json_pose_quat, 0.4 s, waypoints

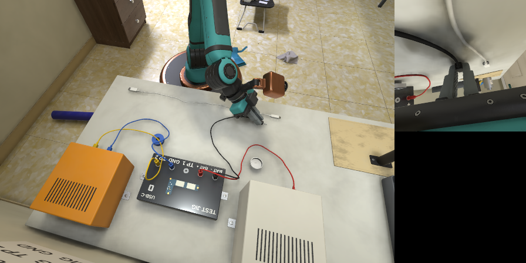R 572 357 19, 18 73 -66, -97 23 0, 11. Camera 998 235 607, -48 -13 -87, -25 97 -1
{"arm": {"position": [0.572, 0.357, 0.019], "rotation": [0.325, -0.563, 0.715, 0.256], "gripper": 0.011}}

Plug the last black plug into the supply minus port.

{"arm": {"position": [0.594, 0.366, 0.068], "rotation": [0.320, -0.513, 0.768, 0.212], "gripper": 0.000}}
